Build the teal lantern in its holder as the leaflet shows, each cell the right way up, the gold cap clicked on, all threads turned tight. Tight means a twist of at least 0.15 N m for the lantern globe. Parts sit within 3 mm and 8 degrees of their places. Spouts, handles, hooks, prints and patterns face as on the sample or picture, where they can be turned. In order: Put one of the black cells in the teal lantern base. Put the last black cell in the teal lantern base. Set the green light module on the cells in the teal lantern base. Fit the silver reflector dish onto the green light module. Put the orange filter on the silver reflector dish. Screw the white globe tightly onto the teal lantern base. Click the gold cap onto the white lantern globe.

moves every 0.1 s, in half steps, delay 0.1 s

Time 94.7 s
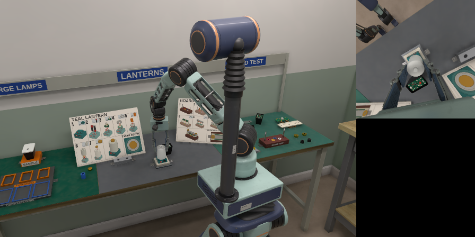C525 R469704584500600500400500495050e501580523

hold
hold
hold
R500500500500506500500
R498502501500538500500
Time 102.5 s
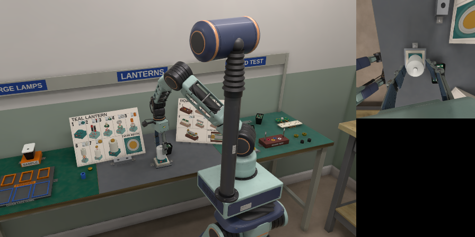C525 R469705584500600500429500571065e496582519

R500500500500396500500
R502500499499402498500
R500500500500440500500
R500500503500478500500
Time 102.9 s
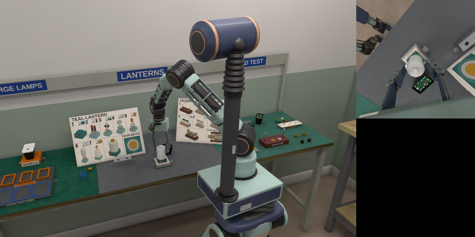C525 R469705584500600500400500505065e500580522

R500500500
R500500500500500500482
hold
hold
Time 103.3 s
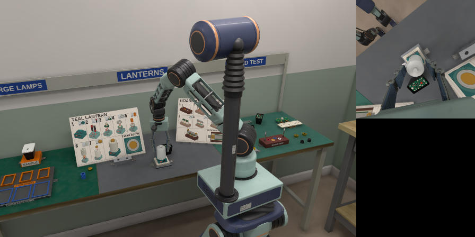C525 R469705584500600501400500501057e500580522

hold
hold
hold
R500500500500546500500
R500500500500594500500
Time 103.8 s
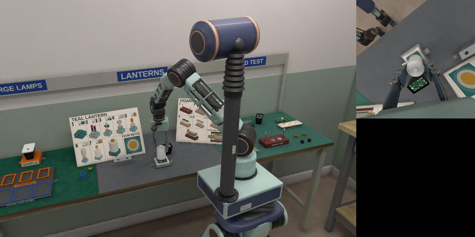C525 R469705584500600501400500505050e499581522

R500500500500612500500
R500500500500610500500
R500500500500610500500
R500500500502612499500e468524469
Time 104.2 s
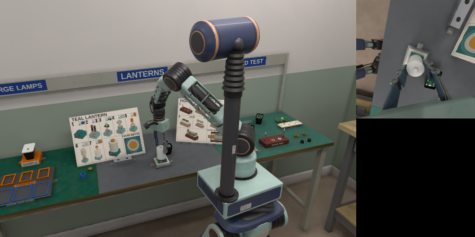C525 R469705584500600500436500577050e493585517

R498500501503612500500
R498500501503610500500
R498500501501610502500
R500500500500610500500
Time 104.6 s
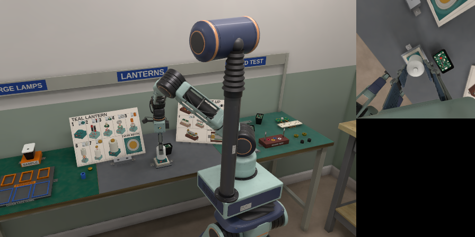C525 R469705584500600500513500599050e487590511

R501500502502612499500
R501500502502612499500e473532473
R501500502503612500500
R500500500502612499500
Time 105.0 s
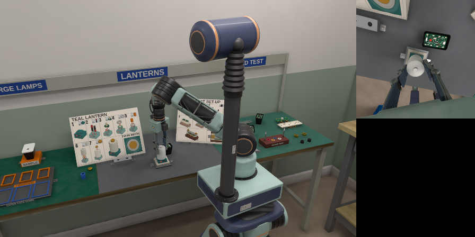C525 R469705584500600499582501557050e482596507

R500500500502612499500
R500500500502610499500
R500500500500610500500
R501500502500610500500e482534486
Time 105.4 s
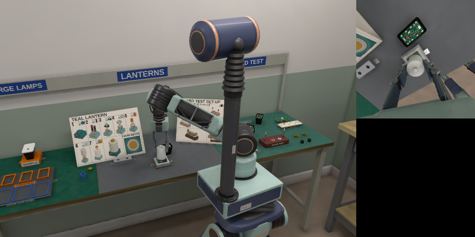C525 R469705584500600500597500478050e478602503

R501500502500612500500
R500500500502612499500
R500500500502612499500
R500498500500612500500
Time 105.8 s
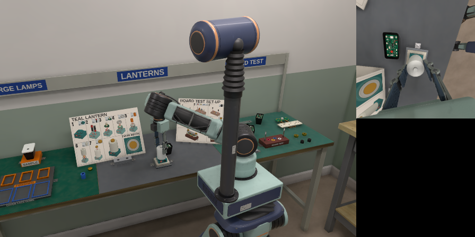C525 R469705584500600500549500413050e475609501

R500498500500610500500e487530489
R500500500500614500500
R500500500500612500500
R501500502500612500500
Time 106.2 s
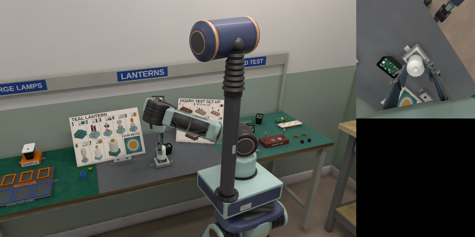C525 R469705584500600500468500405050e473614499

R501500502500610500500e491526491
R500500500502602499515
R500500500502564499500
R500500500500522500500
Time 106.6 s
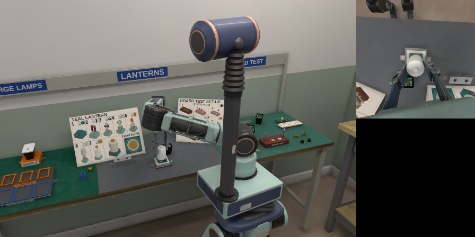C525 R469705584500600500411500454058e471619498

R502500499
hold
hold
hold
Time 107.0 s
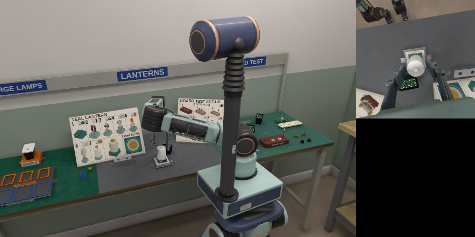C525 R469705584500600500409500458066e471619498

R498500501500456500500
R498500501500412500500
R500500500500396500500e505482504
R502500499500396500500
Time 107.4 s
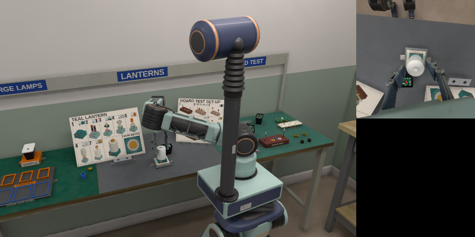C525 R469705584500600500434500424066e472616499

R500500500500394500500
R500500500500392500500
R500500500500394500500e509478506
R500500500500394500500
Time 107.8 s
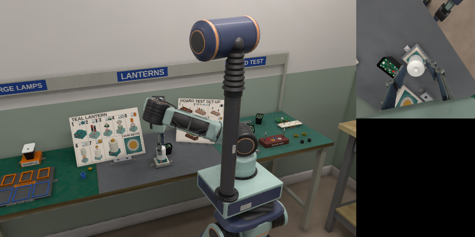C525 R469705584500600500507500400065e474610500

R500500500500394500500
R500500500500394500500
R500500500500394500500e510480507
R498498501500394500500
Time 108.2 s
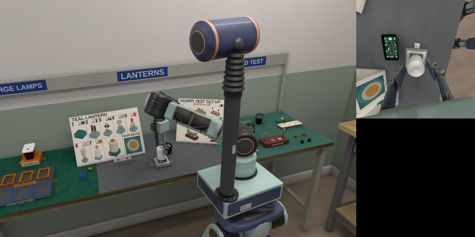C525 R469705584499600500576500435066e477605502

R500500500502396499500
R500498500502396499500
R502500499500394500500
R500500500500396500500
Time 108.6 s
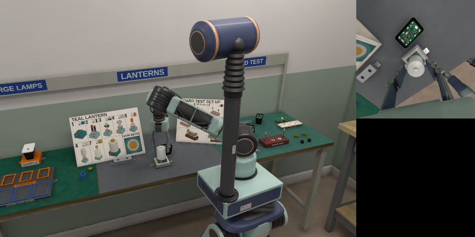C525 R469705584500600500600500508066e480599505

R500500500500394500500
R499500498500394500500e516476515
R500500500500394500500
R500500500499394498500
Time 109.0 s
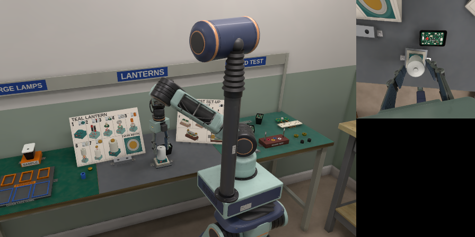C525 R469705584500600500564500577065e484593508

R500500500499394498500
R500500500500396500500
R500500500498396501500
R500500500498394501500
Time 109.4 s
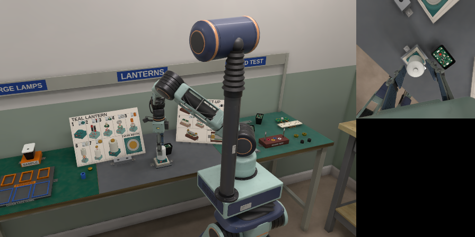C525 R469705584500600500491500600066e490587514

R500500500500394500500e521482519
R500500500500396500500
R500500500500394500500
R500500500500394500500
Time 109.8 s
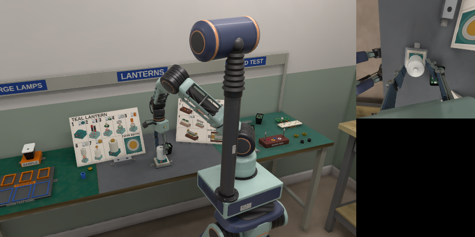C525 R469705584500600500422500563066e495583518

R500500500500394500500
R500500500498404501500
R500500500498440501500
R500500500
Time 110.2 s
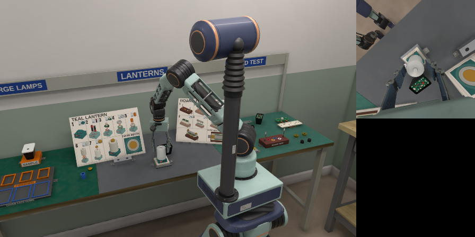C525 R469705584499600500400499495066e500580523

R499500498
R500500500500502500482
hold
hold
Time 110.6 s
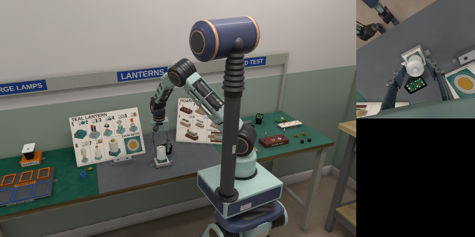C525 R469705584499600500400499491064e500580523

hold
hold
hold
R500500500502500499497
hold
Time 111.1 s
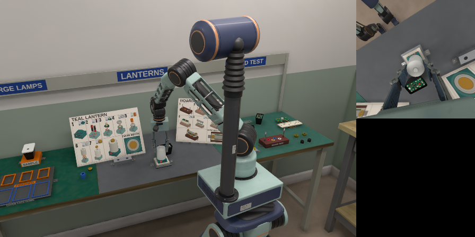C525 R469705584499600500400499492050e500580523

hold
hold
R500500500500544500500
R500500500500588500500
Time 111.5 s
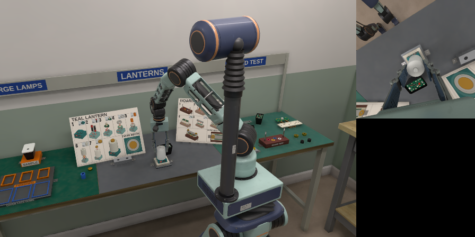C525 R469705584500600500400500495050e499581522

R500500500500606500500
R500500500500608500500e468522469
R500500500502608499500
R497500500502606499500
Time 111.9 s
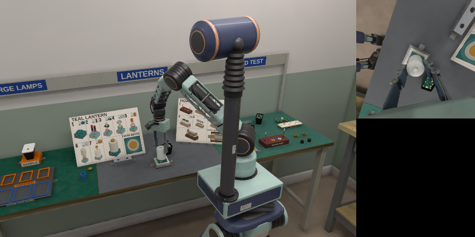C525 R469705584500600500426500567050e493585516

R500500500500608500500
R500500500500608500500
R500500500500606500500
R500500500502608499500
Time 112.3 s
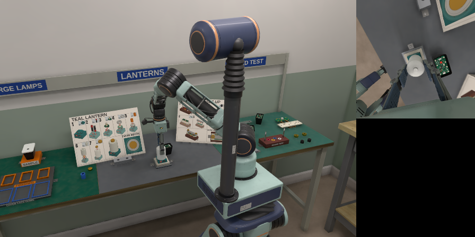C525 R469706584500600500497500600050e488589512

R500500500502606499500
R500500500500604500500
R500500500500608500500e475530479
R500500500502606499500
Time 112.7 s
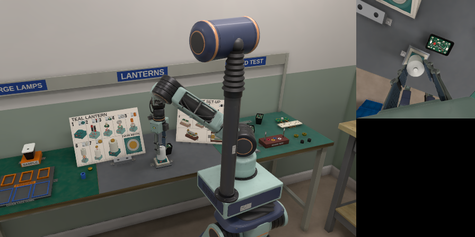C525 R469706584500600500569500572050e483595508

R500500500502608499500
R500500500500608500500
R500498500500606500500
R500498500502608499500e481532481
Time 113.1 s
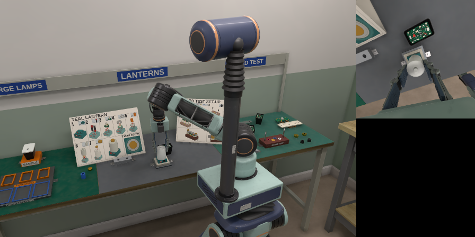C525 R469706584500600500600500501050e479601504

R500500500502608499500
R500500500500606500500
R501500502501606502500
R500500500500606500500e486530488
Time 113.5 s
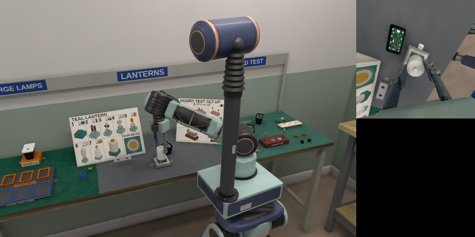C525 R469706584500600500570500429050e475607501

R500500500500606500500
R500500500500608500500
R500500500500608500500
R500498500500608500500e490528490
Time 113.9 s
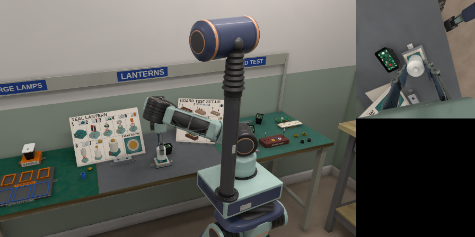C525 R469706584500600500497500400050e473613499

R500500500500606500500
R500500500502606499500
R500500500500606500500
R500500500500474500500e501496502
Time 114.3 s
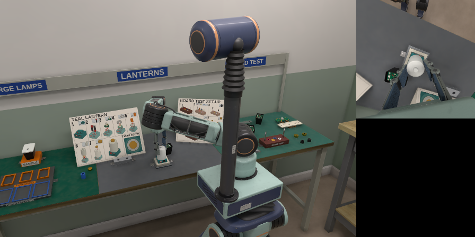C525 R469706584500600500428500431051e471618498

hold
hold
hold
hold
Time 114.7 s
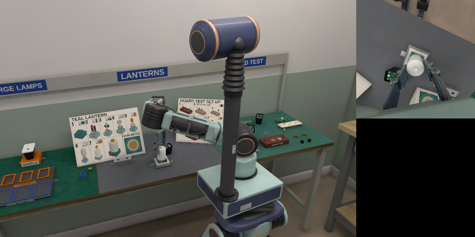C525 R469706584500600500443500418050e472616498

R502500499500522500500
R502500499500542500500
R500500500500550500500
R500500500499548498500
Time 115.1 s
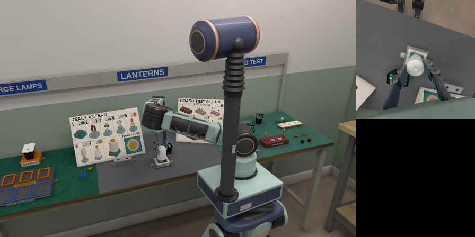C525 R469706584499600500428500430050e472617498

R500500500499544498500
R502500499500538500500
R500500500500536500500
R500500500500534500500e497512500
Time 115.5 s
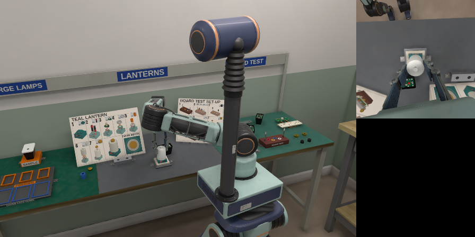C525 R469706584500600500412500453051e471618498

R500500500498522501500
hold
hold
R500500500500504500515
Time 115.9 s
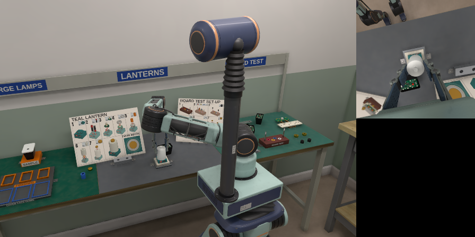C525 R469706584500600500407500463051e471619498

hold
hold
hold
hold
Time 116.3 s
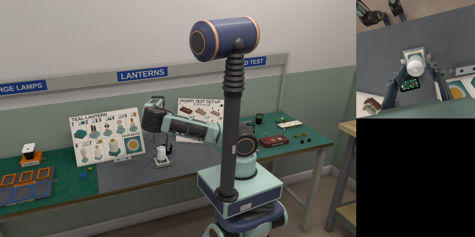C525 R469706584500600500406500465066e471620498

hold
R500480500
R500458500500498500485
R496444498498486501500
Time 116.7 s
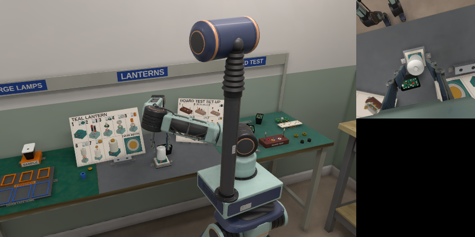C525 R469701584500600500407500464066e472617498

R489446498496472498500
R474460494495460496500
R457478492495454496500
R447492489494446495500e499504508
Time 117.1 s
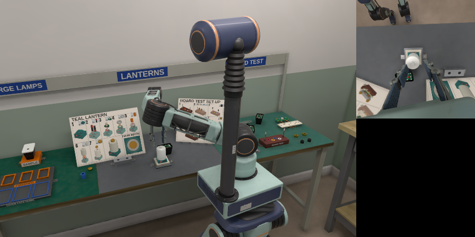C525 R464693583502600497419500441051e473612498

R443500490492438493500e497512512
R443506490492436493500e497514512
R446508490495436494500
R450510489497434492500
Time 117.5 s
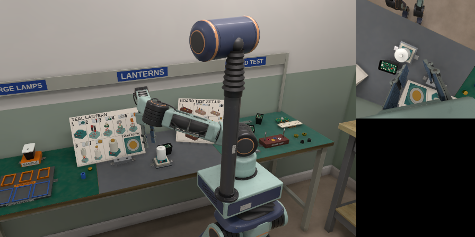C525 R452693580510599495456500410051e472615501

R450510489497434492500
R451510491499434491500
R452510493500434490500
R454510491500436490500
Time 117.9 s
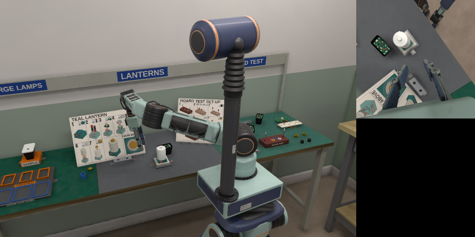C525 R441695578519598501504500400051e471619502

R454508491501436492500
R455510493502436493500
R455510493504434492500
R457510492506434491500
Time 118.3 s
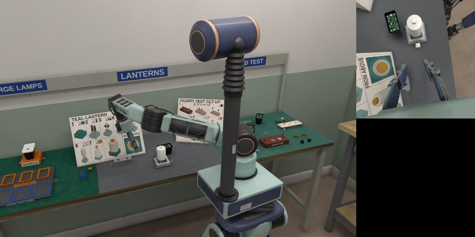C525 R431697577522597513551500414051e470622499

R457508492507436492500
R455508493508436494500
R455508493508434494500
R454510491509434496500
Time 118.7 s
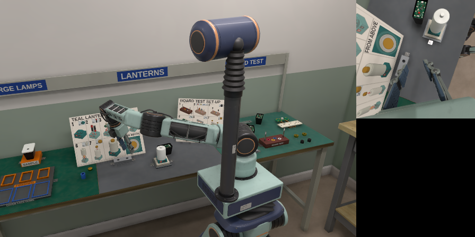C525 R422699575518594528585499448051e470624492

R454508491509434499500
R455508493509436499500
R452508493510436497500
R450510492510434500500
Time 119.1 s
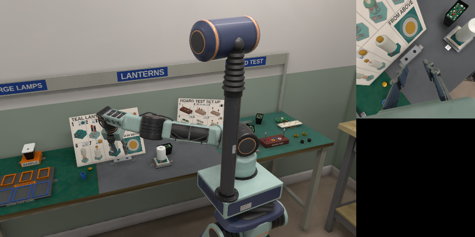C525 R412701573503592540600500494051e471622484

R450510489511434502500
R451510491511434505500
R447510489510434503500
R447512492508436504500
